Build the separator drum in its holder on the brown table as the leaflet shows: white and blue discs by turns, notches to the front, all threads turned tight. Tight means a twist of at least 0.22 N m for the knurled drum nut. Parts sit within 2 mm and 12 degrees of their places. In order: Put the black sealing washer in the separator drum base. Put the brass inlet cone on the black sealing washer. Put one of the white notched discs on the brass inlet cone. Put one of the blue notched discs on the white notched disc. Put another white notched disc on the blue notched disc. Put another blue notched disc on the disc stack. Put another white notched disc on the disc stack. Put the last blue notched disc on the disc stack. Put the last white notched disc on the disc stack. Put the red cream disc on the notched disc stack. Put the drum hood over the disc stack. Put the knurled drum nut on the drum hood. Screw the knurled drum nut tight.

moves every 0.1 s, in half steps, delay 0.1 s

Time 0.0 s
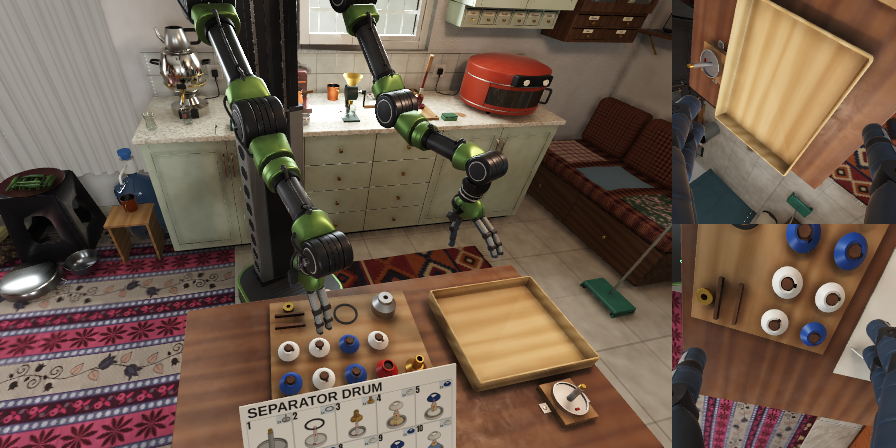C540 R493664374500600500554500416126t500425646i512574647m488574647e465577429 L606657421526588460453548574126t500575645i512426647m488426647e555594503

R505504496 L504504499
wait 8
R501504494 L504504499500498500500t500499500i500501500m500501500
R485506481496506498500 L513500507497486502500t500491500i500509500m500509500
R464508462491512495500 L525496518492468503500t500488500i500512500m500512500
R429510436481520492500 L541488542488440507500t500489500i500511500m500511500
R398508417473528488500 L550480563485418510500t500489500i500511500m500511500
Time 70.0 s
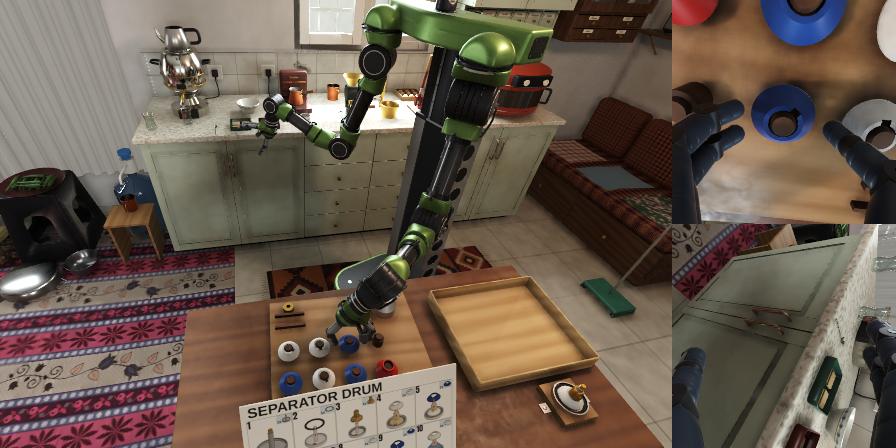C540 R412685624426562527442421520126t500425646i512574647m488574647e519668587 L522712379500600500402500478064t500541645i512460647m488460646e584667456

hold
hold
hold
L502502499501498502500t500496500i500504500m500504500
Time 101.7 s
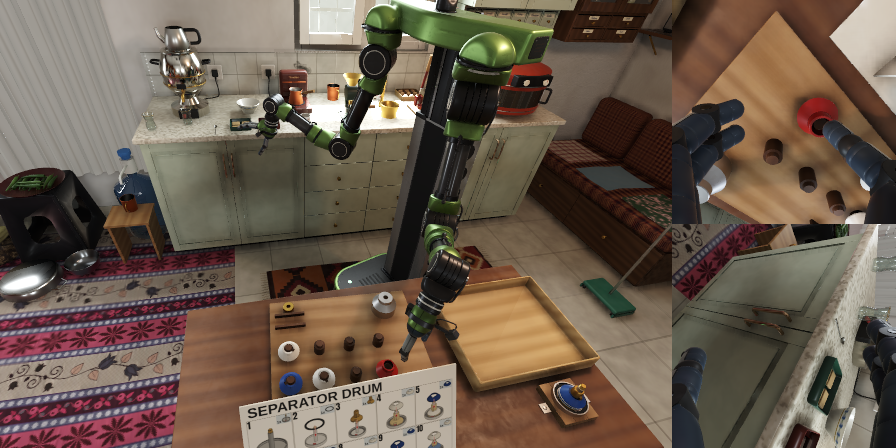C540 R412685624426562527442421520126t500425646i512574647m488574647e519668587 L553693364501600500434501424064t500541645i512460647m488460647e591667454

L328506471500512503500
L330508467500510503500
L333512464498510501500
L343528464498508501500
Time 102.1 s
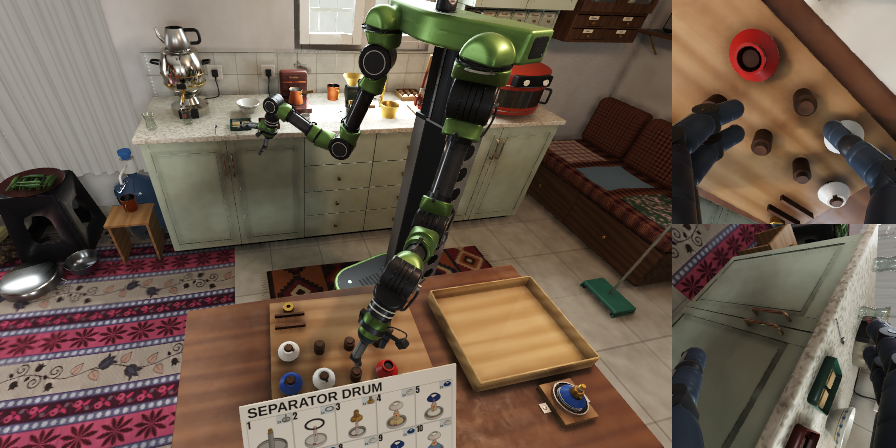C540 R412685624426562527442421520126t500425646i512574647m488574647e519668587 L528694360500600501430501428064t500541645i512460647m488460647e582663446

L361544467498508501500
L400558475
L441560483
L475546492
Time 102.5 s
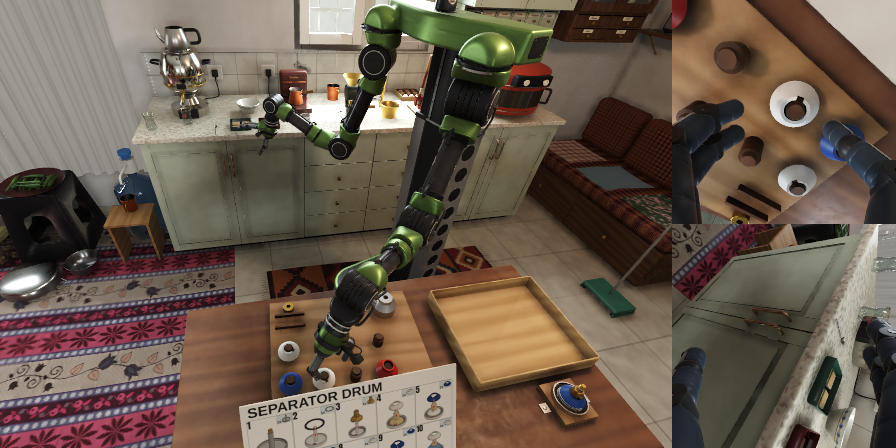C540 R412685624426562527442421520126t500425646i512574647m488574647e519668587 L506701354501600501427501431064t500541645i512460647m488460647e569654437

hold
hold
hold
L503502500
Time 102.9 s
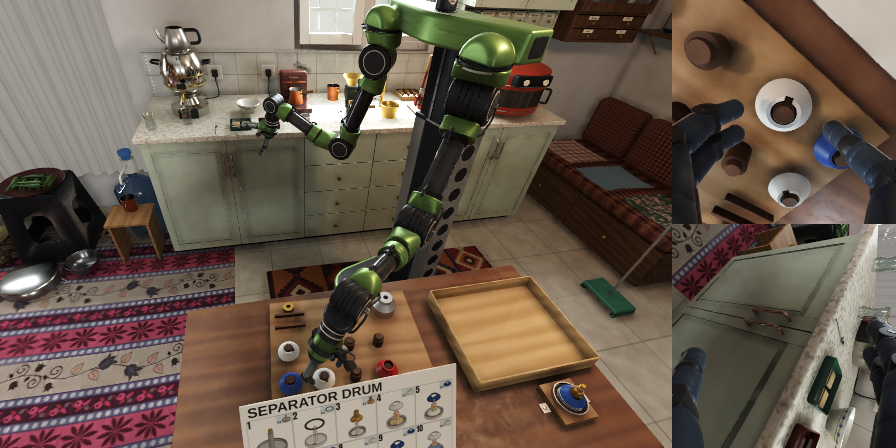C540 R412685624426562527442421520126t500425646i512574647m488574647e519668587 L504705354500600500427500431064t500541645i512460647m488460647e567653436

hold
hold
hold
L504502499
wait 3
L500518500
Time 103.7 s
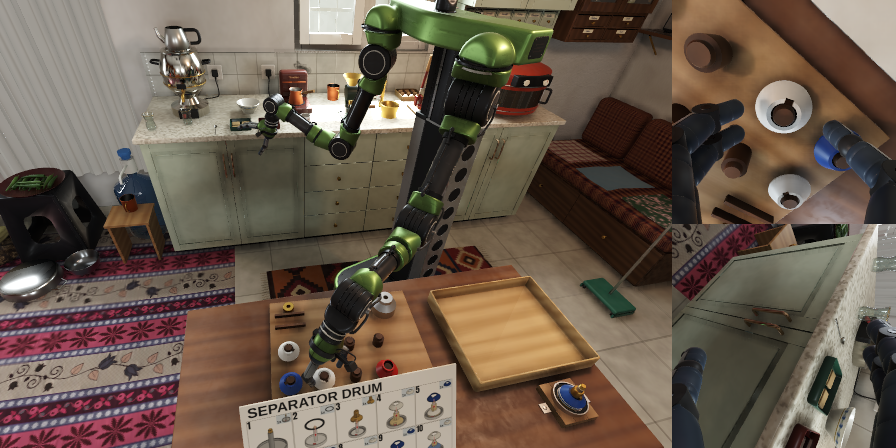C540 R412685624426562527442421520126t500425646i512574647m488574647e519668587 L505705353500600500427500431064t500541645i512460647m488460647e567653436

L500536500
L500552500
L500552500
L500538500
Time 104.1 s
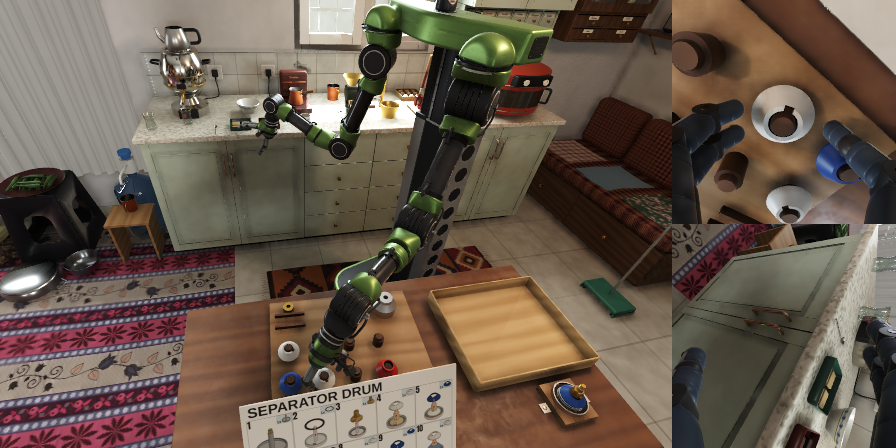C540 R412685624426562527442421520126t500425646i512574647m488574647e519668587 L504711353500600500427500431064t500541645i512460647m488460647e567653436

hold
hold
hold
hold
L501502502500504500500t500491500i500508500m500508500
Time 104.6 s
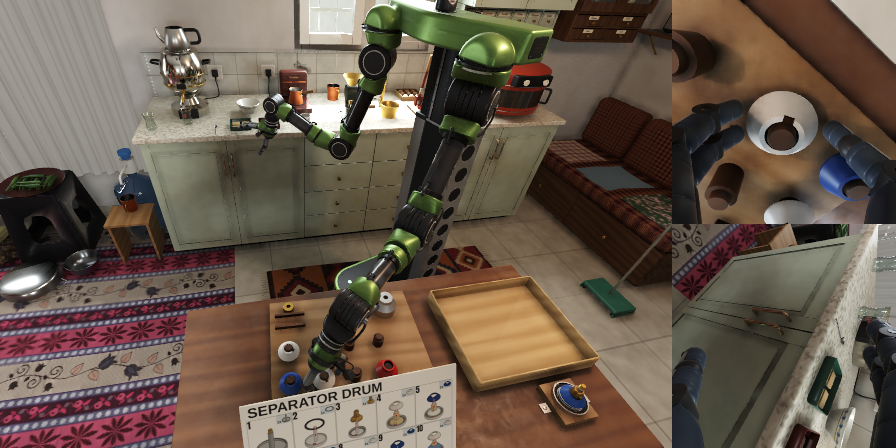C540 R412684624426562527442421520126t500425646i512574647m488574647e519668587 L504714353500600500427500431064t500541645i512460647m488460647e567652436

L501502502500506500500t500498500i500502500m500502500
Lt500494500i500504500m500504500
Lt500495500i500505500m500505500
Lt500495500
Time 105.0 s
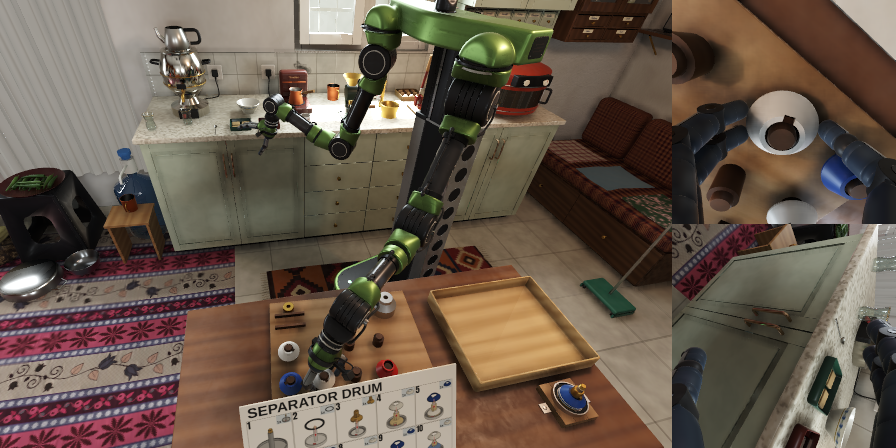C540 R412685624426562527442421520126t500425646i512574647m488574647e519668587 L504714353500600500426500433056t500537645i512463647m488463647e567652436

Lt500499500i500501500m500501500
Lt500496499i500502499m500502499
L501496502t500493499i500505499m500505499
L501476502t500490498i500507499m500507499
L504450502
L513414500i500508499m500508499
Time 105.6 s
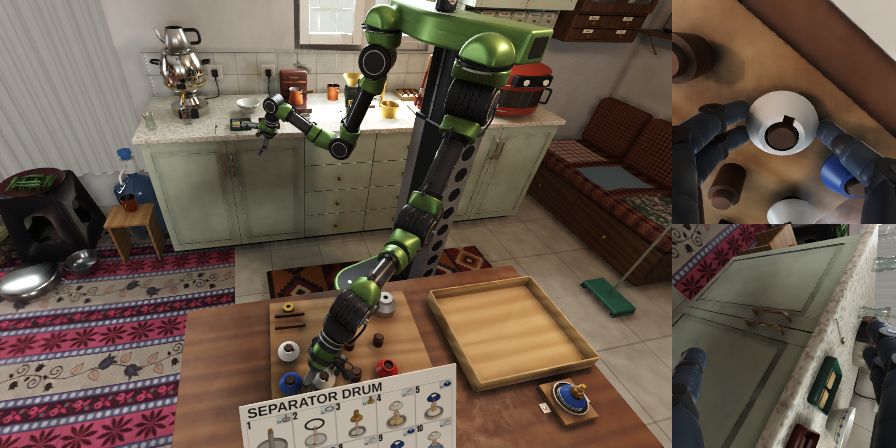C540 R412685624426562527442421520126t500425646i512574647m488574647e519668587 L504713353500600500426500433053t500535645i512465647m488465646e567653436

L531390503
L572394507500502500500
L612418513500504500500
L646452514500506500500
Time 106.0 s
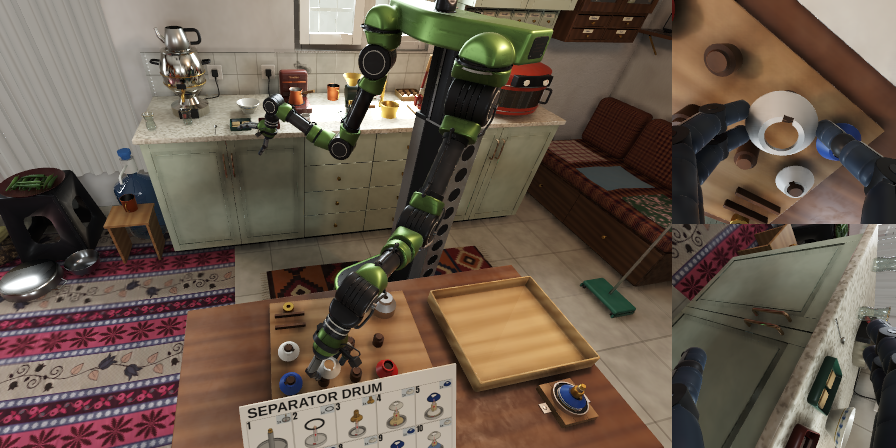C540 R412685624426562527442421520126t500425646i512574647m488574647e519668587 L510696354500600499425499433052t500534645i512465647m488465647e572656438

L662478514503508500500
L671496512503510500500
L672502511502510499500
L673504508502510499500
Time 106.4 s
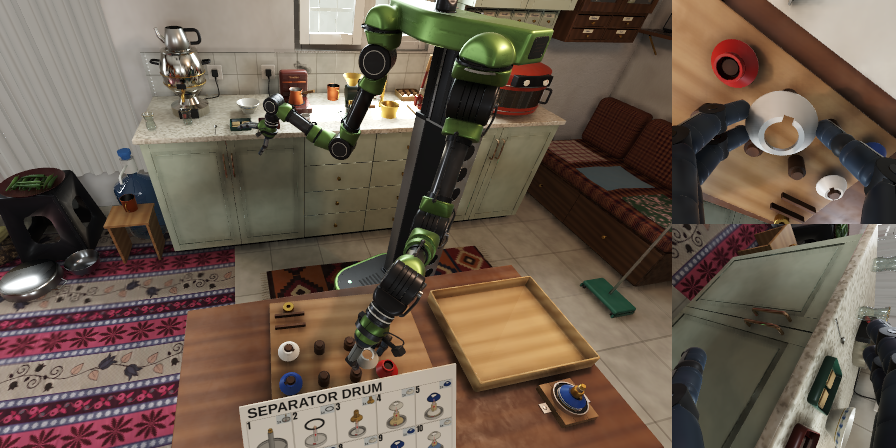C540 R412684624426562527442421520126t500425646i512574647m488574647e519668587 L533691356499600500423499436052t500534645i512465647m488465647e582661443

L671504506502510499500
L671504502502510499500
L671504499500510500500
L670504495500510500500
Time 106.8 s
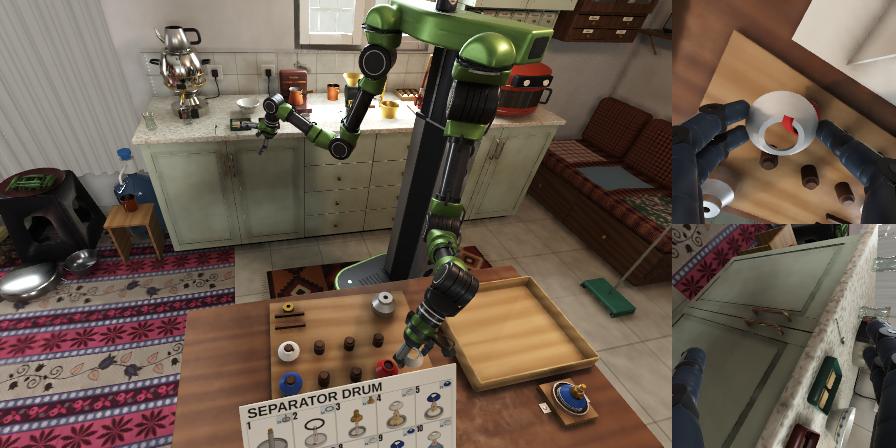C540 R412684624426562527442421520126t500425646i512574647m488574647e519668587 L561692357499600500419499441052t500534645i512465647m488465647e593665448

L670502492500510500500
L671502486502512499500
L670502482500512497500
L669502478500510497500
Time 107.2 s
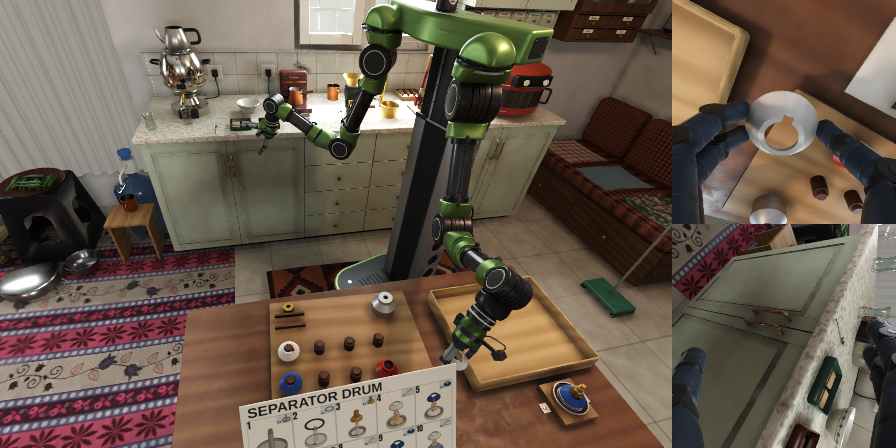C540 R412684624426562527442421520126t500425646i512574647m488574647e519668587 L589692356499600500416499446052t500534645i512465647m488465647e601665447

L668502476500510497500
L668502473500510500500
L667502469500510500500
L667502466500510500500
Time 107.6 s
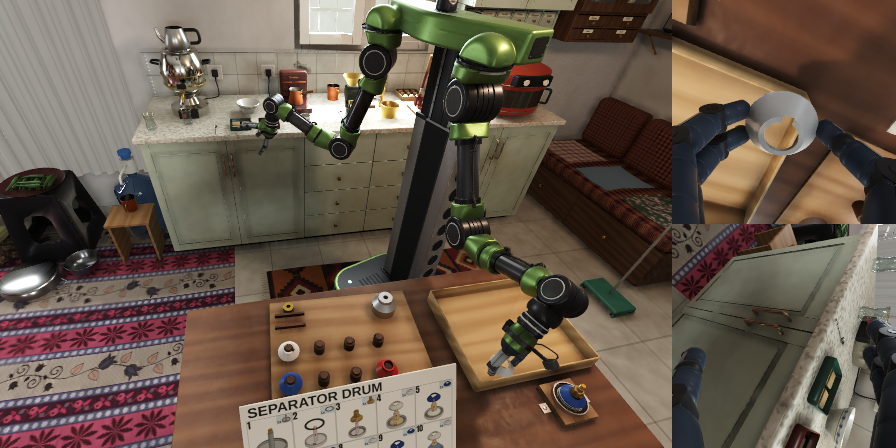C540 R412684624426562527442421520126t500425646i512574647m488574647e519668587 L617692352500600500413500451052t500534645i512465647m488465647e611661441

L666502465499508498500
L659500465499508498500
L646500468499506498500
L621500472
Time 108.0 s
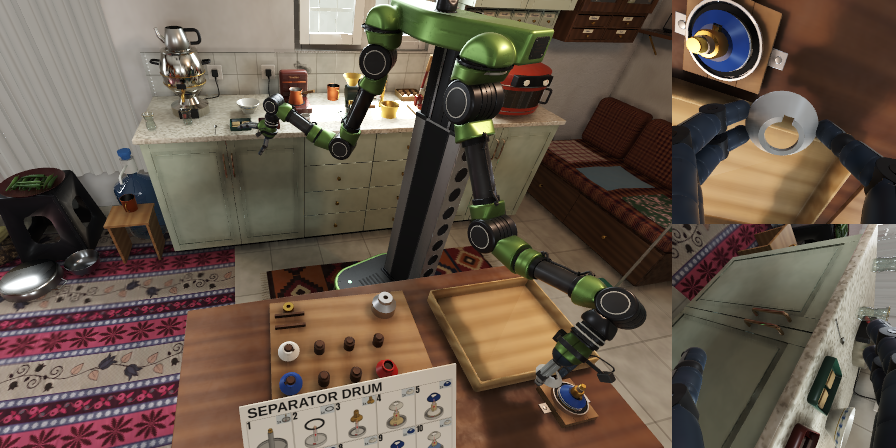C540 R412684624426562527442421520126t500425646i512574647m488574647e519668587 L647692346499600500410499456052t500534645i512465647m488465647e628650429

L592500480
L555500489500502500500
hold
hold
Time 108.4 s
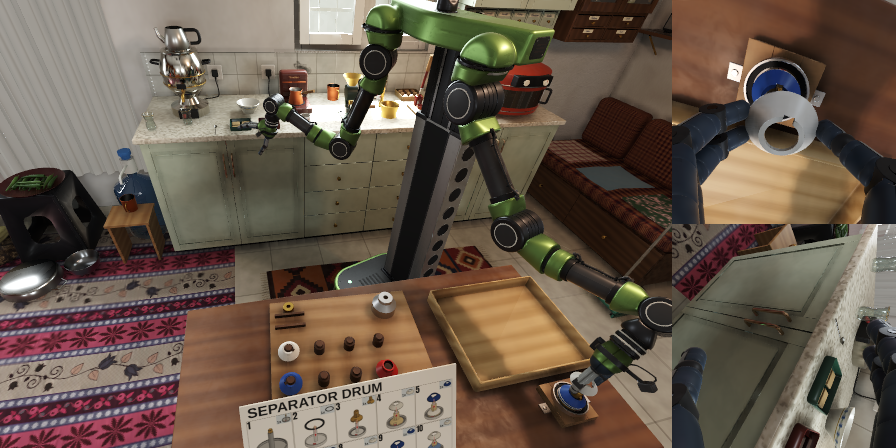C540 R412684624426562527442421520126t500425646i512574647m488574647e519668587 L661693343499600500410499457052t500534645i512465647m488465647e634644425

L501500502499500498500
hold
hold
L501522504
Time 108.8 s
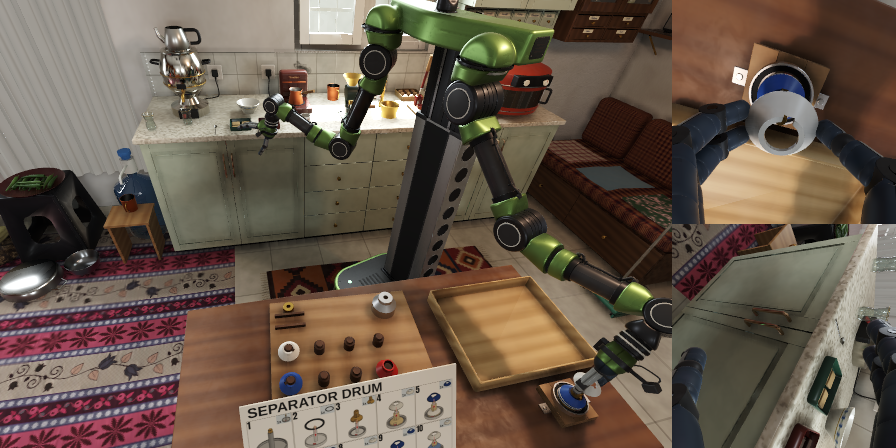C540 R412684624426562527442421520126t500425646i512574647m488574647e519668587 L662692342499600500409499458052t500534645i512465647m488465647e635643424

L501542504500498500500
L501562504
L501564504
L502556503499498498500
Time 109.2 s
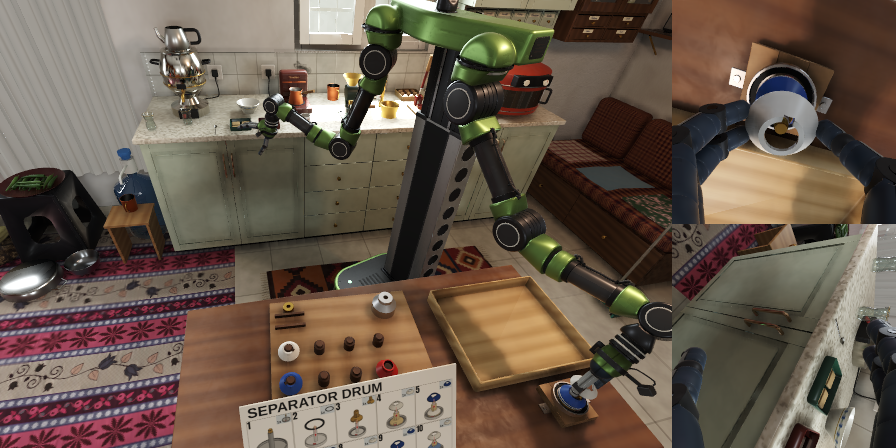C540 R412684624426562527442421520126t500425646i512574647m488574647e519668587 L662698343499600500410500457052t500534645i512465647m488465647e634643424

L501544504
L501536502
L500532503
L500522500
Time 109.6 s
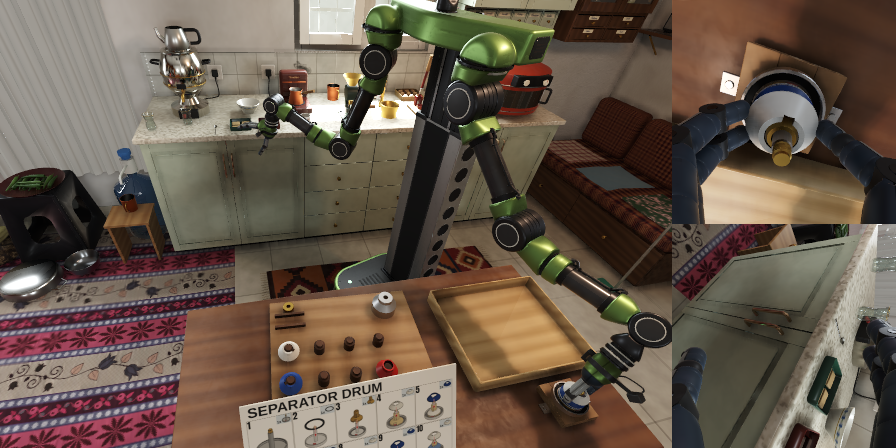C540 R412684624426562527442421520126t500425646i512574647m488574647e519668587 L662706343500600500410500456052t500534645i512465647m488465647e634644425

hold
hold
hold
hold
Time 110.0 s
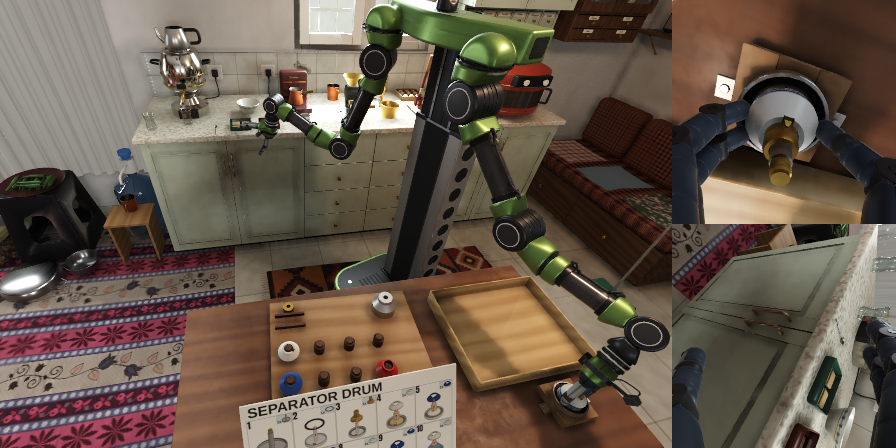C540 R412684624426562527442421520126t500425646i512574647m488574647e519668587 L662709343500600500410500456052t500534645i512465647m488465647e634643424

hold
L500500503
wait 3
Lt500496500i500504500m500504500
L500498503t500501500i500501500m500501500
Lt500502500i500498500m500498500
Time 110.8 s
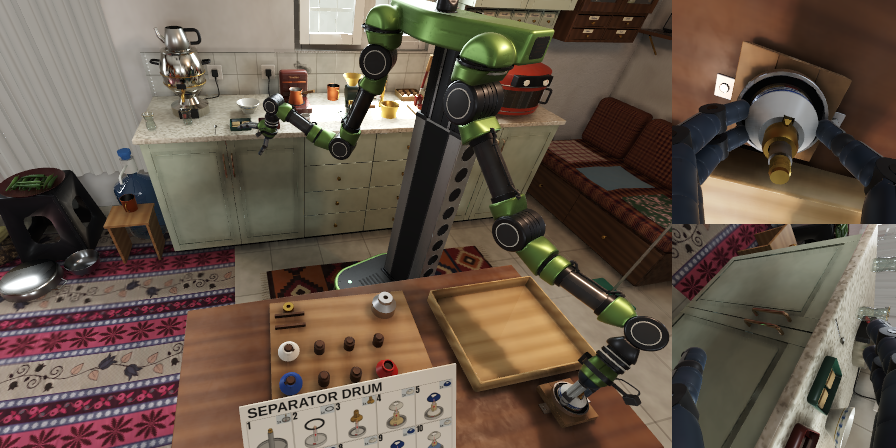C540 R412684624426562527442421520126t500425646i512574647m488574647e519668587 L662708343500600500410500456053t500535645i512465647m488464647e634644425

L501492502t500503500i500497500m500497500
L501474502t500503500i500496500m500496500
L500448503t500505500i500496500m500496500
L489418506500500500500
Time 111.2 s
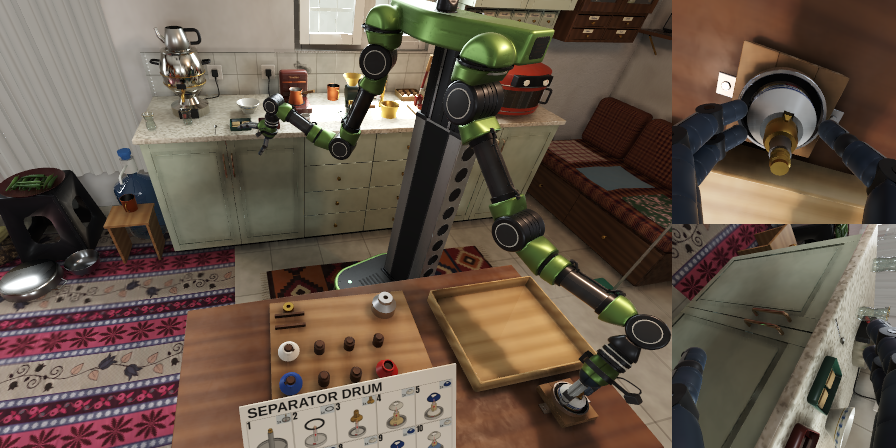C540 R412684624426562527442421520126t500425646i512574647m488574647e519668587 L662706343500600500410500456059t500538645i512462647m488462647e634644425

L472400512
L431414529
L391442546500498500500
L360474558
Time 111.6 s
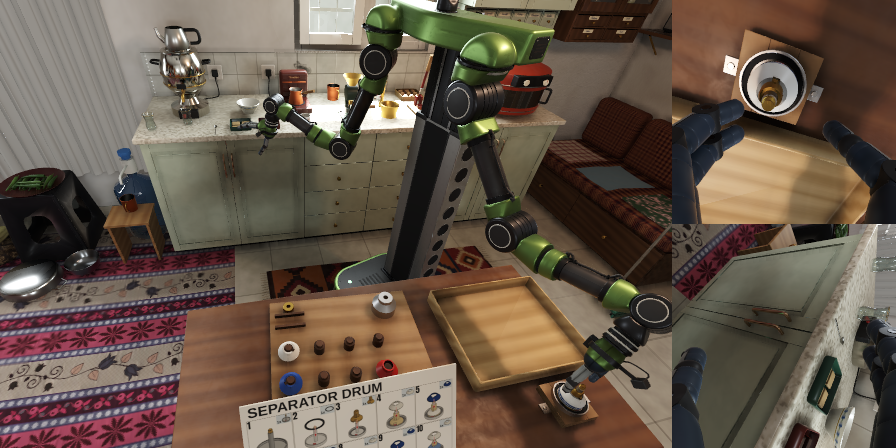C540 R412684624426562527442421520126t500425646i512574647m488574647e519668587 L656692345500600499410500456065t500541645i512460647m488459647e631647427

L347490561501496502500
L344500561
L343502556501496502500
L342502552501496502500
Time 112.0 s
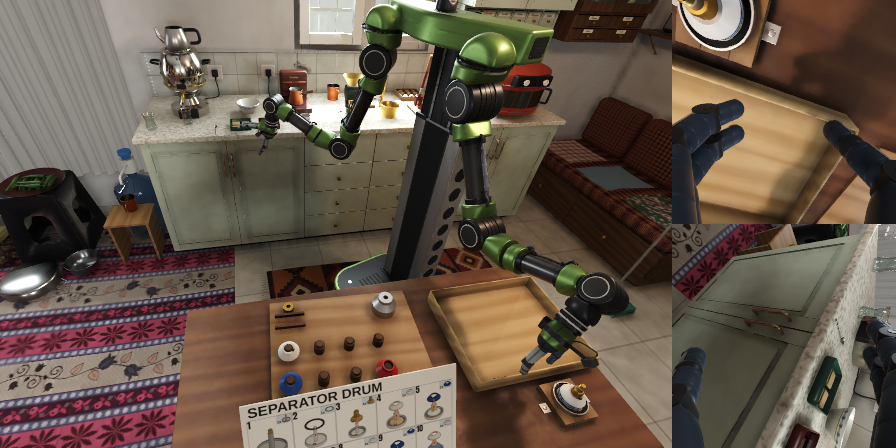C540 R412684624426562527442421520126t500425646i512574647m488574647e519668587 L631689354501600499411500455065t500541645i512460647m488459647e618659438

L341502548501496502500
L340502543501496502500
L339502539501496502500
L338502532
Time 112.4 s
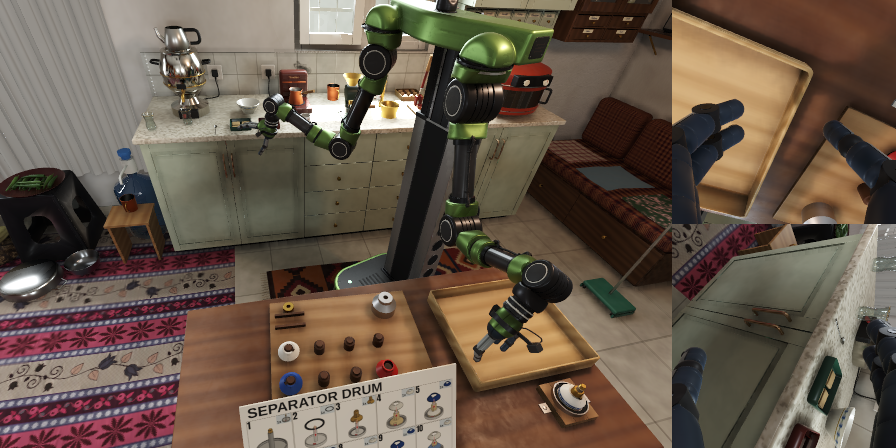C540 R412684624426562527442421520126t500425646i512574647m488574647e519668587 L604689362501600500412501452065t500541645i512460647m488459647e607665448

L338502524501496502500
L336500516
L335502511500496503500
L336502503498496501500
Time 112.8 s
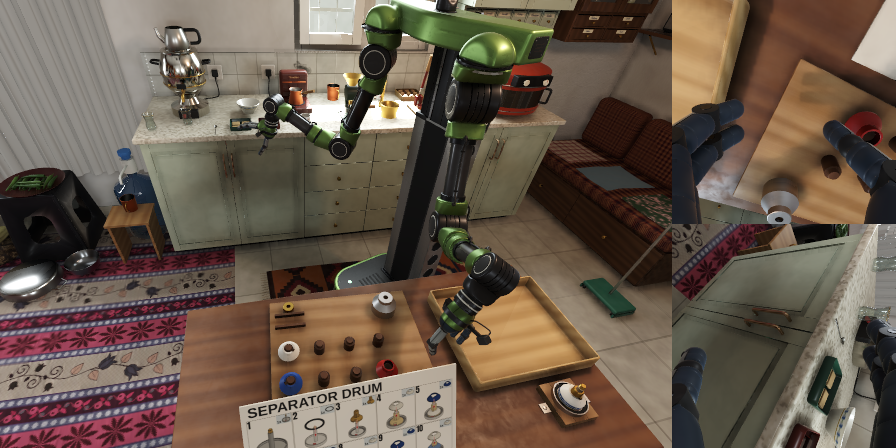C540 R412684624426562527442421520126t500425646i512574647m488574647e519668587 L577689365501600501413501451065t500541645i512460647m488459647e599667453

L337502497498496501500
L336502490498496501500
L337500484
L337500479500496503500
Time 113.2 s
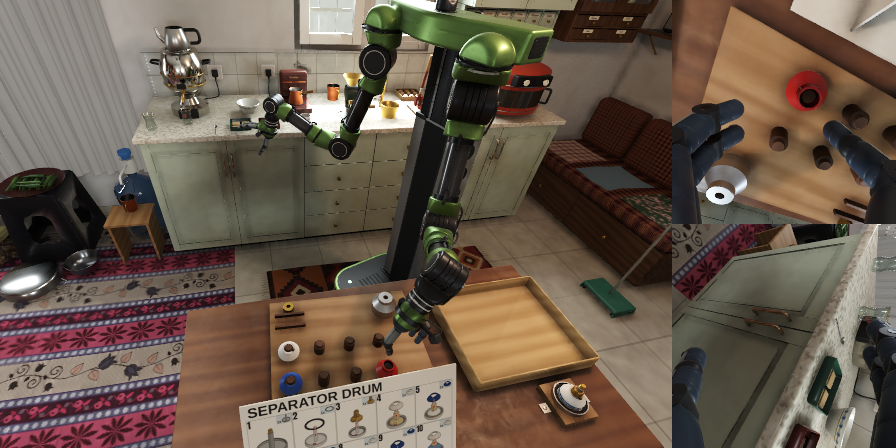C540 R412685624426562527442421520126t500425646i512574647m488574647e519668587 L550689364501600500414501449065t500541645i512460647m488459647e591666450

L338500473
L338500470498496501500
L340500466498496501500
L347500466
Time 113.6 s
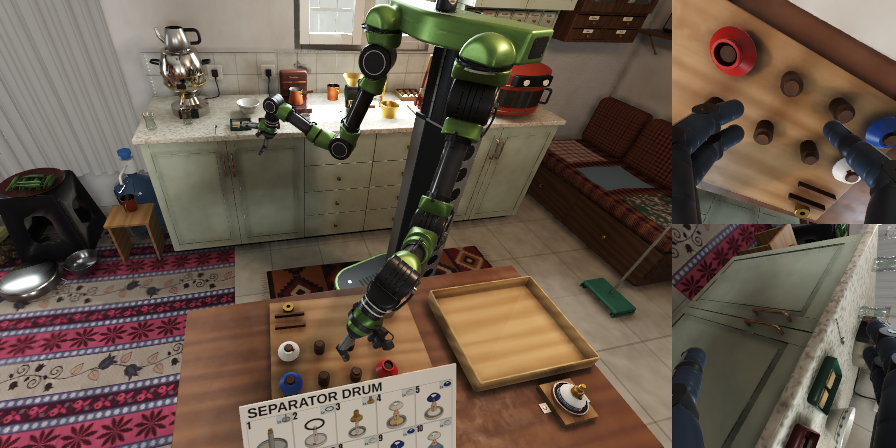C540 R412684624426562527442421520126t500425646i512574647m488574647e519668587 L522690360501600501415501447065t500541645i512460647m488459647e579660442

L357500465
L385500471
L413500477
L450500486
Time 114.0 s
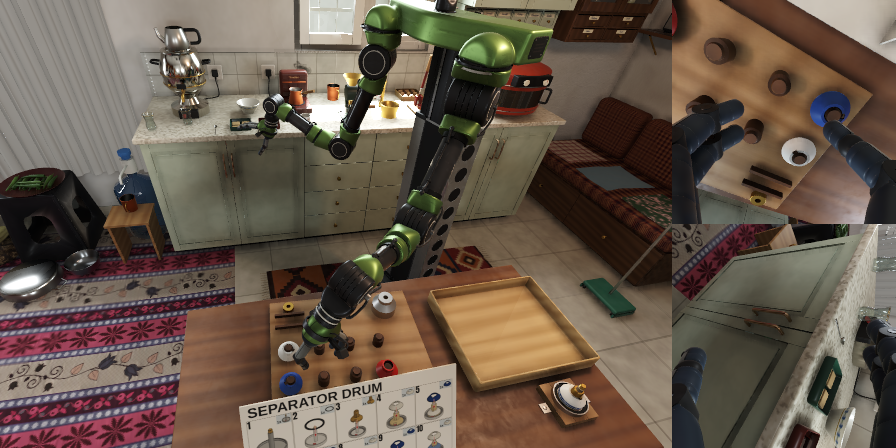C540 R412685624426562527442421520126t500425646i512574647m488574647e519668587 L500690354501600501416501446065t500541645i512460647m488459647e565650433

hold
L496500498
hold
hold
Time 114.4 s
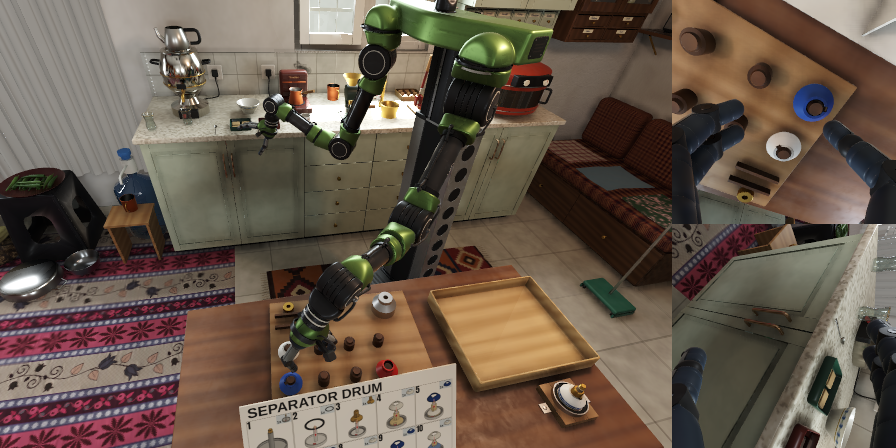C540 R412684624426562527442421520126t500425646i512574647m488574647e519668587 L495689353500600500416500446065t500541645i512460647m488459647e561646431

hold
hold
hold
L504500499
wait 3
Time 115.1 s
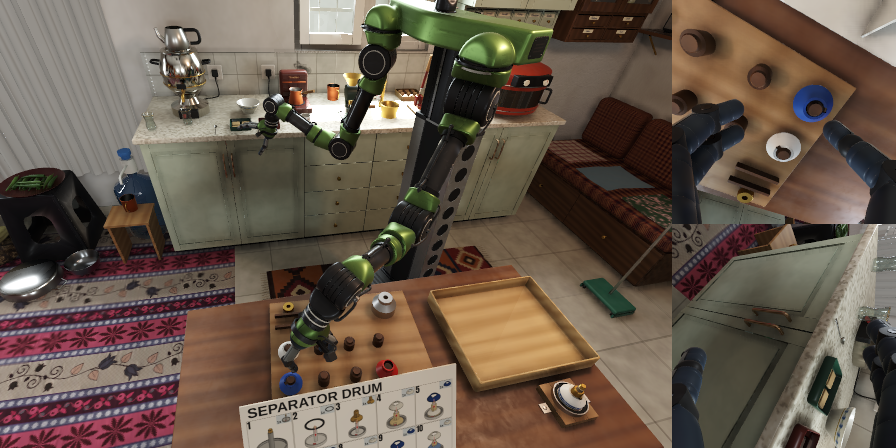C540 R412684624426562527442421520126t500425646i512574647m488574647e519668587 L495689353500600500416500446065t500541645i512460647m488459647e561646431

B501500500
B508497500
B519494501
B528491501
L492506499 B528491501
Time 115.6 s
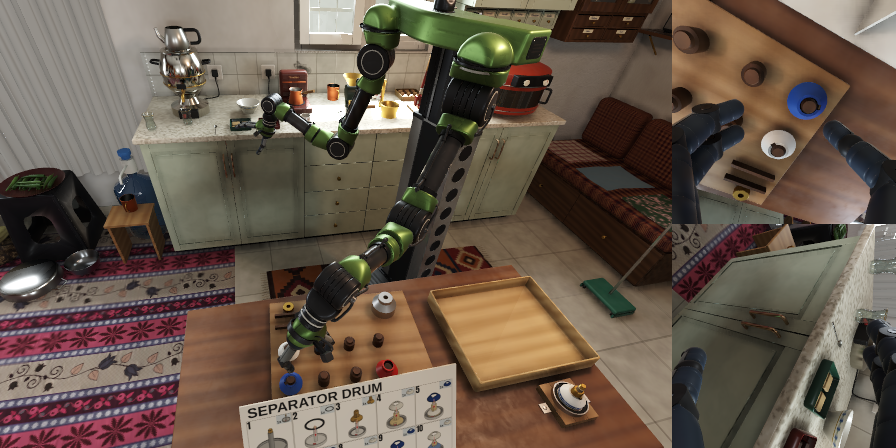C540 R406684623426561527442421520126t500425646i512574647m488574647e513668585 L490689351500600500416500446065t500541645i512460647m488459647e555646429

B519493500
hold
hold
hold
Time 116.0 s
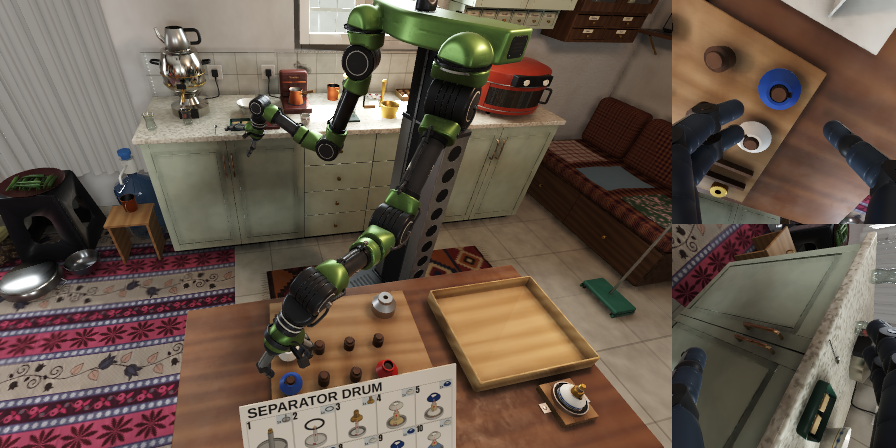C540 R400685622426562527442421520126t500425646i512574647m488574647e508668584 L483689350500600500416500446065t500541645i512460647m488459647e550647428

hold
hold
hold
hold
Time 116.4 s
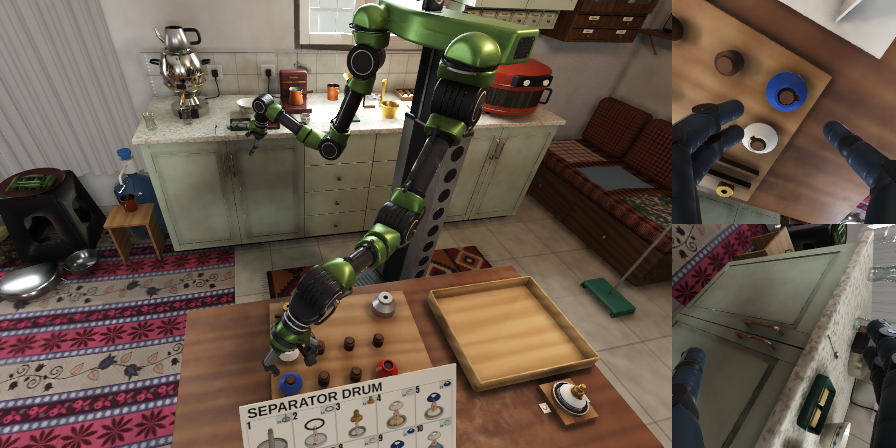C540 R401684622426562527442421520126t500425646i512574647m488574647e508668584 L484690350500600500416500446065t500541645i512460647m488459647e550646428

hold
hold
hold
hold
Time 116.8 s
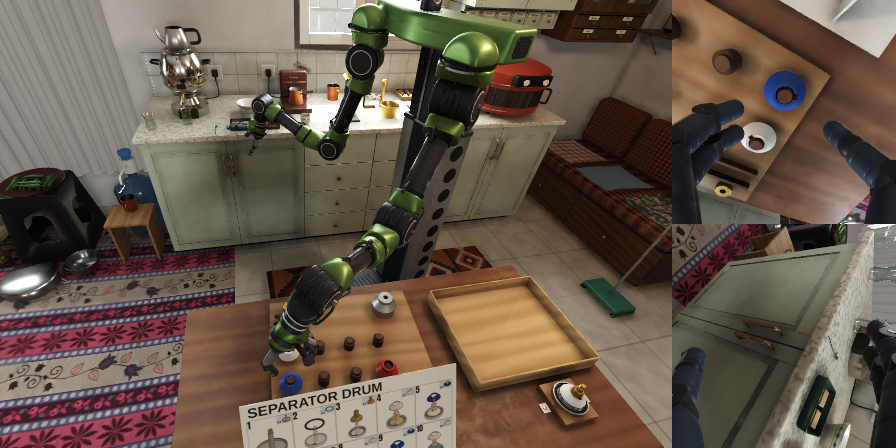C540 R401684622426562527442421520126t500425646i512574647m488574647e508668584 L484689350500600500416500446065t500541645i512460647m488459647e550646428

hold
L500504500
L501518502
L501536502
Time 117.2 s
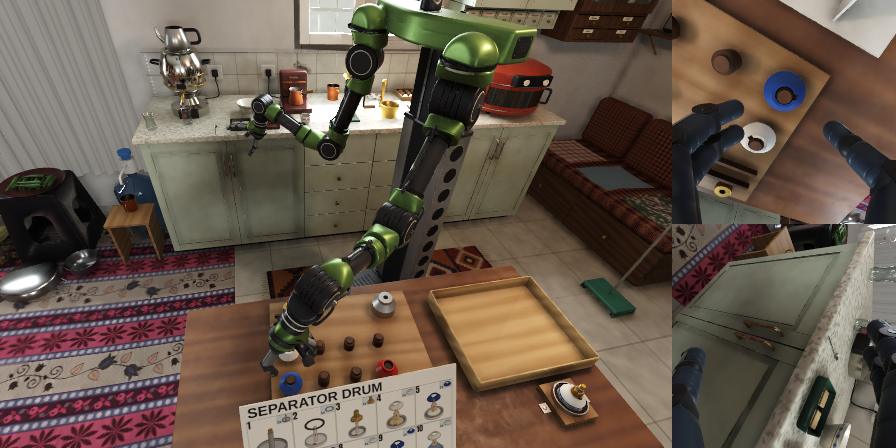C540 R400685622426562527442421520126t500425646i512574647m488574647e508668584 L484690350500600500416500446065t500541645i512460647m488459647e550646428

L500562503
L497576502
L497576502
L498562501
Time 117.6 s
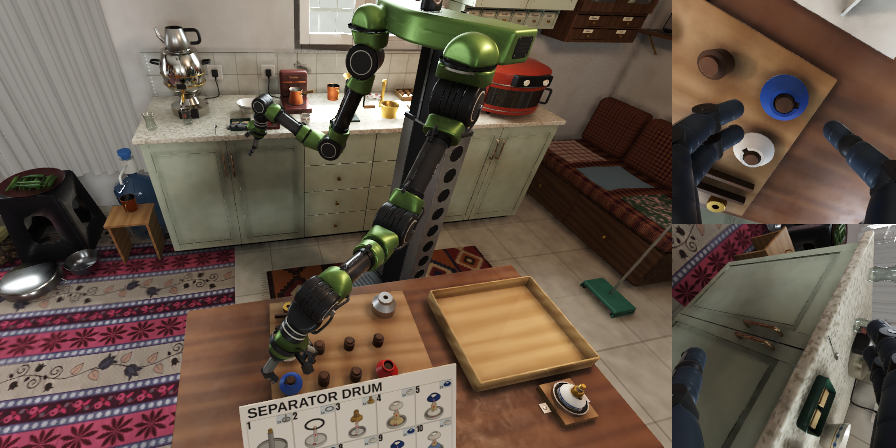C540 R400685622426562527442421520126t500425646i512574647m488574647e508668584 L483701350500600500416500446065t500541645i512460647m488459647e550646429

L501538502
hold
L503506500
hold
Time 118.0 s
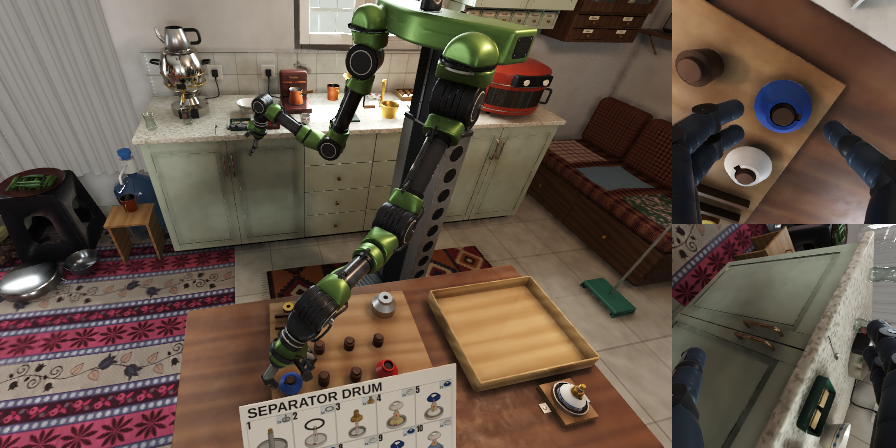C540 R400684622426562527442421520126t500425646i512574647m488574647e508668584 L483705350500600500416500446065t500541645i512460647m488459647e550647429

hold
hold
L500518500
L500534500
L500548500
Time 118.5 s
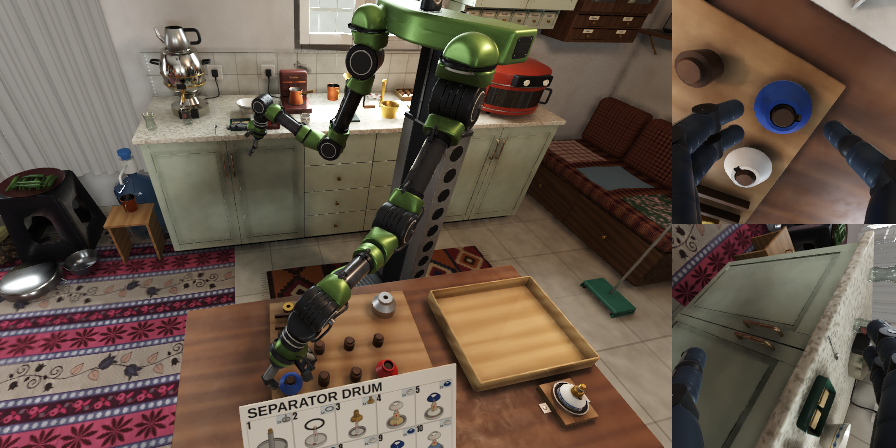C540 R400685622426562527442421520126t500425646i512574647m488574647e508668584 L483706350500600500416500446065t500541645i512460647m488459647e550646429

L500548500
L501536502
hold
hold
